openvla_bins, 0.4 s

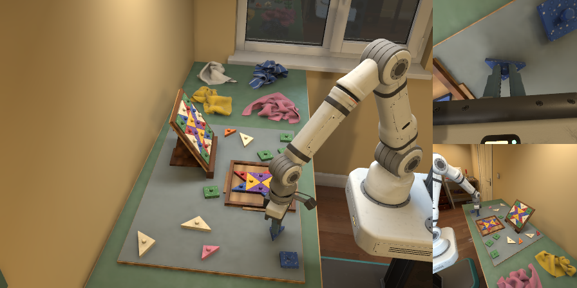R 179 249 1183, -2 81 58, -46 51 -73, 12. Base. Camera 925, 2 -81 -58

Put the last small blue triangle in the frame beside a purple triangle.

127 95 120 128 115 119 18 128 128 128
